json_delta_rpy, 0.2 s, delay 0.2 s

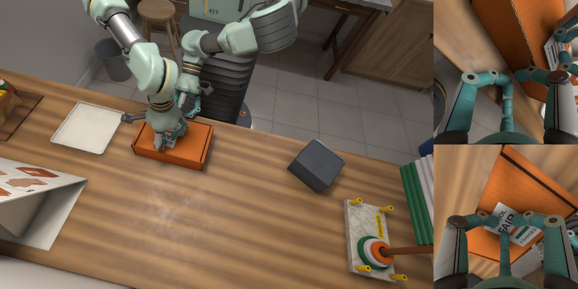R 583 -67 65, 4 0 -100, -100 1 -4, 25, tips 0 -21 132, 18 9 132, -19 9 132. L 468 -57 18, 70 -1 -71, 71 -1 70, 8, tips 0 24 133, 6 1 130, -5 1 130. Base. Camera 889 95 633, -50 -1 -87, -21 97 11

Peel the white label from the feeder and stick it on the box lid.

{"right": {"position": {"x": -10.4, "y": 0.0, "z": -0.1}, "grip": 0.24}, "left": {"grip": 0.09, "thumb": {"thumb_x": 0.0, "thumb_y": -0.5, "thumb_z": 1.5}}}
